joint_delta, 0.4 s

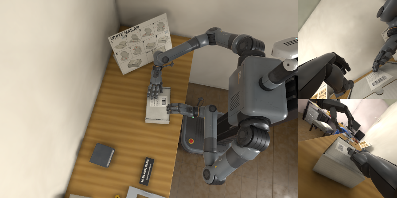R joints 25 47 -38 95 96 -58 -63, 521 -115 52, 2 24 -97, 8 97 24, 22, tips 58 103 74, 33 138 102, 6 145 109, -22 141 100. L joints 17 42 -78 133 115 92 -92, 413 49 144, 80 5 -60, -60 -8 -80, 28, tips 17 -25 123, 26 -69 124, 6 -69 124, -15 -69 121. Torso joints 722. Base. Camera 486 406 1309, 6 -33 -94, -99 -15 -1

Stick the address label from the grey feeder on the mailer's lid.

R485538509566493500546506t500500500i500505495m500507494r500502497 L600686470603637481582542t500521500i502480500m500479500r498479500 T499 B500500500
